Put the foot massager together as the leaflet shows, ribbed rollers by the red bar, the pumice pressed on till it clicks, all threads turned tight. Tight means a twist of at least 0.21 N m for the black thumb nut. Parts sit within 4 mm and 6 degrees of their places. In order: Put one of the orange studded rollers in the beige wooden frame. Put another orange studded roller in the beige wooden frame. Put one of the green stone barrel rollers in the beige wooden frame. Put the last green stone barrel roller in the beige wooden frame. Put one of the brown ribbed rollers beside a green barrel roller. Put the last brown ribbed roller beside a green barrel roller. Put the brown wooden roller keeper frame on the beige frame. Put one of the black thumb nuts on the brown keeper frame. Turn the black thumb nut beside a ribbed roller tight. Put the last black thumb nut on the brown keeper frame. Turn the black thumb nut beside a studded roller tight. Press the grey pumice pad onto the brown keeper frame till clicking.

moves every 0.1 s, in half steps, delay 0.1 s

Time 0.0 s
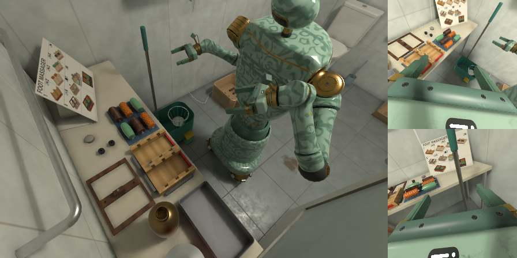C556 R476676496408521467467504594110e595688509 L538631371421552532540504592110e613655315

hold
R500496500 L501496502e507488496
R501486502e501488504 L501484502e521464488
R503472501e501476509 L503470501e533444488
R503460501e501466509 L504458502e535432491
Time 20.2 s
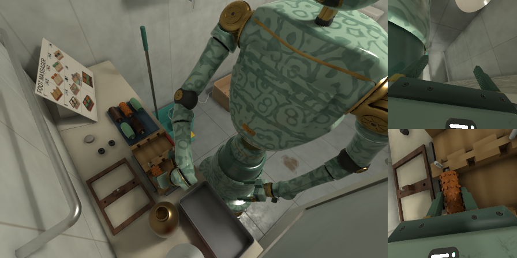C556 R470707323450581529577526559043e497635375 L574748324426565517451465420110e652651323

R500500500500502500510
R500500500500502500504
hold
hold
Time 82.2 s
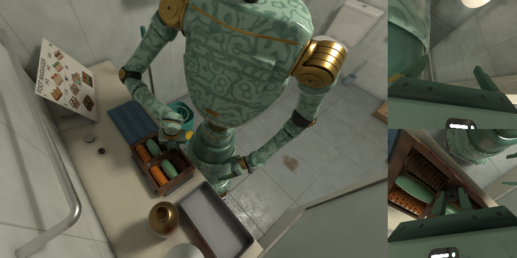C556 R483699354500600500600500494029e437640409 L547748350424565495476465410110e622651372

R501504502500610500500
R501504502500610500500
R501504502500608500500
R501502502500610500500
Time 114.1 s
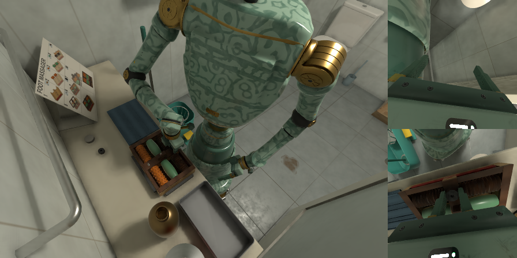C556 R483699354501600500558500419029e440643412 L547748350424565495476465410110e622651372

R500498500498556501500
R500498500500542500500
R503498501500516500500
hold
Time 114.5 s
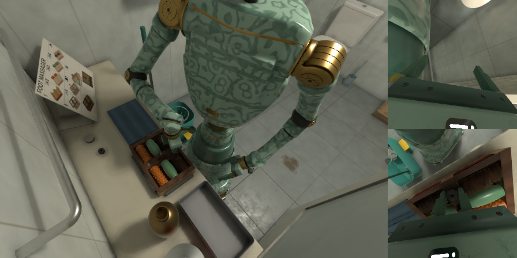C556 R483699354500600500536500407028e441644413 L547748350424565495476465410110e622651372

hold
R502498499500504500512
hold
hold
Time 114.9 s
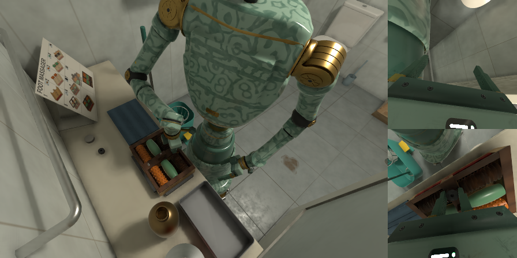C556 R483699354500600500535500406028e441644413 L547748350424565495476465410110e622651372

hold
R498496501
R498470501
R493444500500496500504
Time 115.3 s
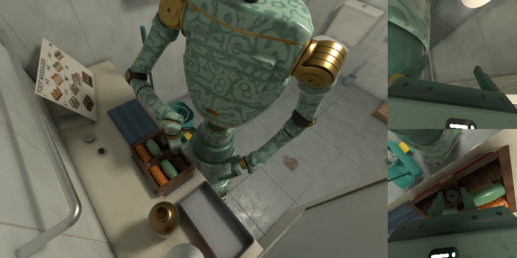C556 R484699354500600500534500406040e441644413 L547748350424565495476465410110e622651372

R465444501500486500500e469476501
R433460501502474499500e458470516
R415482501502466499500e458468527
R406498499500462500500
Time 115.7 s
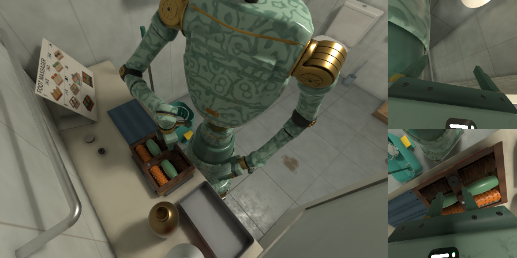C556 R476689354500600500543500410044e435639413 L547748350424565495476465410110e622652372

R406504499501462502500
R406506499501462502500
R406506499500462500500
R406506499500462500500
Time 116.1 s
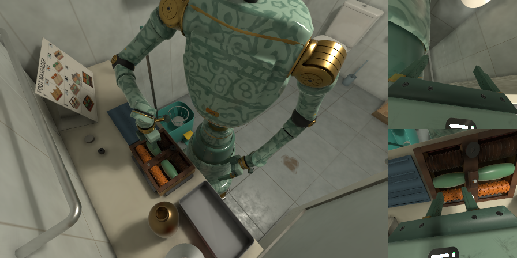C556 R459689354500600500563500423044e428633420 L547748350424565495476465410110e621651372

R406504499500462500500
R406504499500464500500
R406504499500464500500
R408504498500462500500
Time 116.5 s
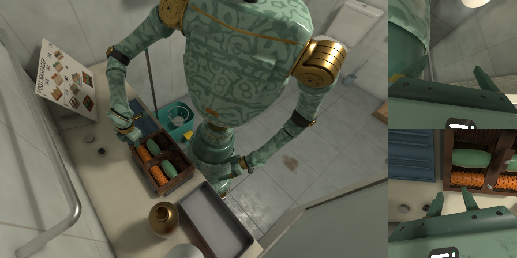C556 R439690354501600500582500443044e423628425 L547748350424565495476465410110e622651372

R406504499501460502500
R409504500499462503500e494494499
R409504500498462501500e497496495
R409508500500464500500
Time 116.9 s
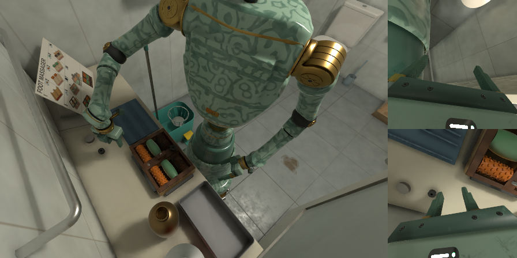C556 R419691354500600501595500468044e421625425 L547748350424565495476465410110e622651372

R415526498500466500500
R430546498499470503500
R457556500499482503500
R486552500
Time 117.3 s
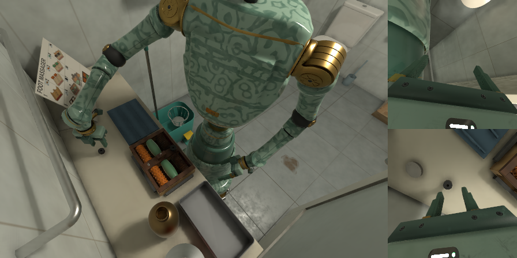C556 R399697354501600500600499495044e422625420 L547748350424565495476465410110e622651372

R501534502
R503512501
hold
hold
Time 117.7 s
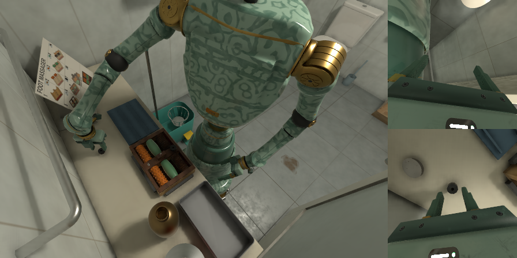C556 R397704354500600500600500498044e424628418 L547748350424565495476465410110e622651372

hold
hold
hold
R501518502500498500500
R501536502
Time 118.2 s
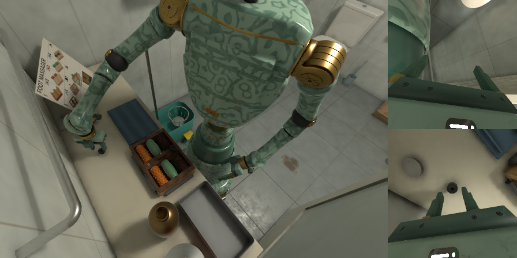C556 R397704354500600500600500498044e424628418 L547748350424565495476465410110e622651372

R502540499
R502532499
R500518500
hold
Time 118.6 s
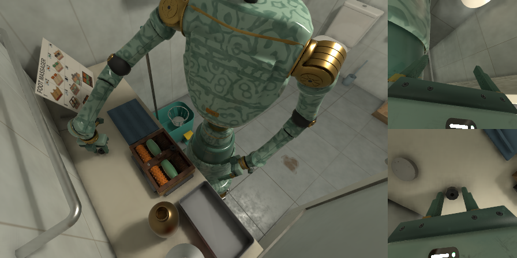C556 R397712354500600500600500499044e426631415 L547748350424565495476465410110e622651372

hold
R500498500500500500471
hold
hold
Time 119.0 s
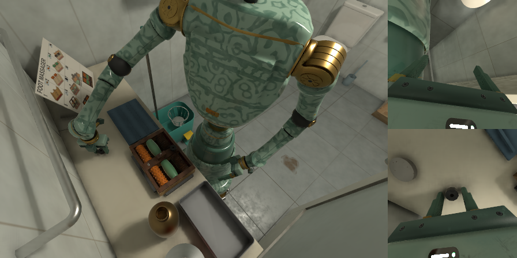C556 R397712354500600500600500499030e427631414 L547748350424565495476465410110e622651372

hold
R500494500
R500468500
R501438502
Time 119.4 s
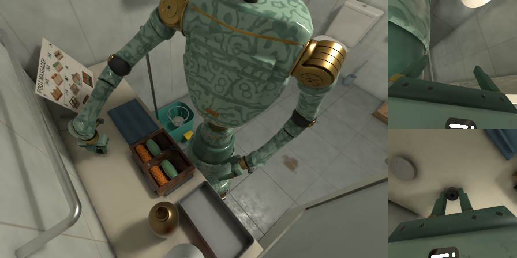C556 R397711354500600500600500499029e427631414 L547748350424565495476465410110e622651372

R503410501500498500500
R511400498500496500500
R538410489502486499500
R568432479501476497500
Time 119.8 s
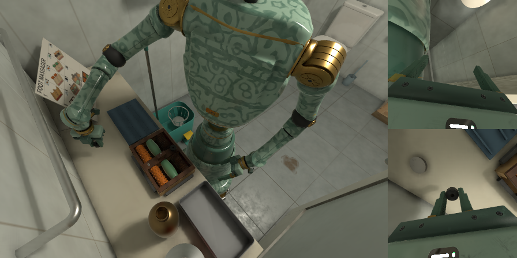C556 R399693353499600499600501501029e421625421 L547748350424565495476465410110e622651372

R591464471501468497500
R602488466502464499500
R608500465502462499500
R608502465499460498500
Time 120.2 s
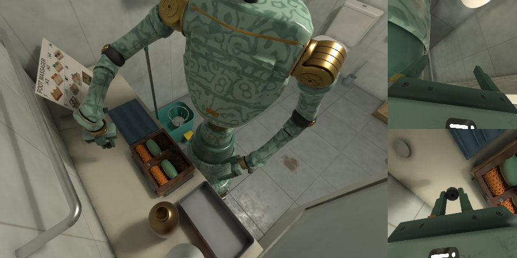C556 R418686347499600500597501525029e421624420 L547748350424565495476465410110e622651372

R608504467499460498500
R605504467500462500500
R605502467502462499500
R603502468502464499500
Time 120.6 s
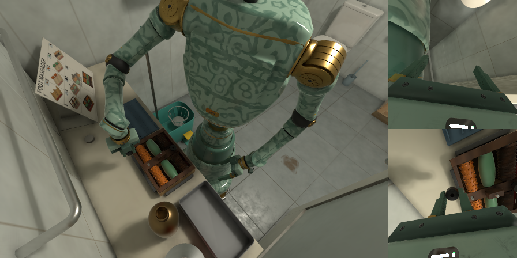C556 R438687341500600500587500549029e426629412 L547748350424565495476465410110e622651372

R585502473500470500500
R563502480499470498500
R532500491499444498500
R511500498500414500500e507504496
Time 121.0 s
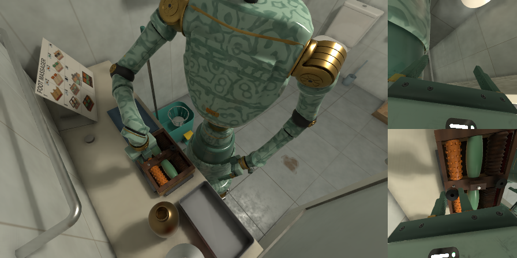C556 R457688334500600500569500572029e431632403 L547748350424565495476465410110e622651372

R500498500500400500500e502502499
R500498500500396500500
R500498500500396500500
R500500500500396500500
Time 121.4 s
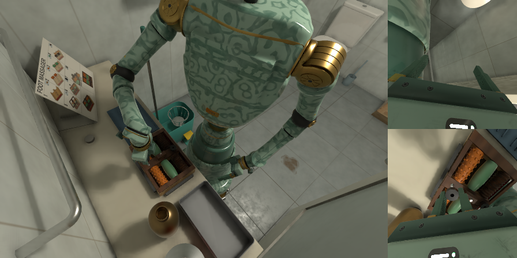C556 R457687334500600500503500600029e432633402 L547748350424565495476465410110e622652372

R500500500500396500500
R500500500500402500500e500500500
R500500500500438500500
hold
